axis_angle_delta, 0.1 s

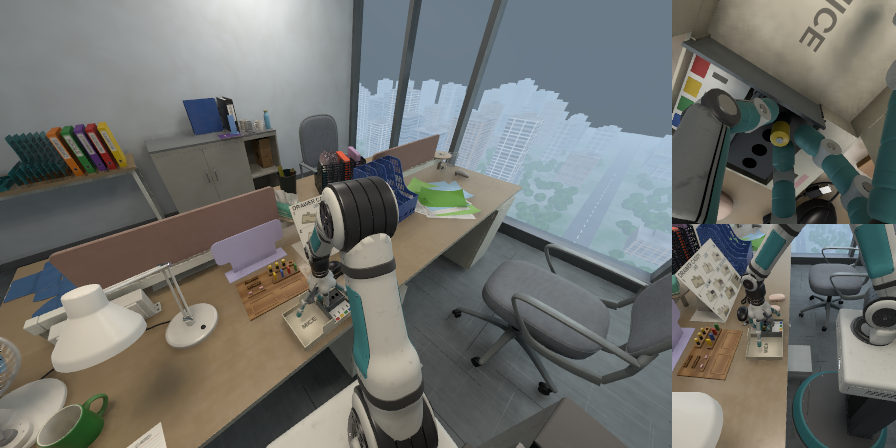R 482 -89 801, -7 -2 -100, 97 -22 -6, 21, tips 0 -21 147, 102 -33 138, 10 13 147, -11 15 147, -101 -33 138. Base. Camera 16 141 1550, 68 -42 -60, -52 -85 0

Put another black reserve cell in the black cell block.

position: 0.2 0.1 1.8; gripper: 2.7; thumb: 0.0 -0.2 0.0; index: 1.1 -0.3 -0.9; middle: 0.4 0.5 0.0; ring: -0.2 0.3 0.0; little: -0.9 -0.3 -0.7
base: 0.0 0.0 0.0
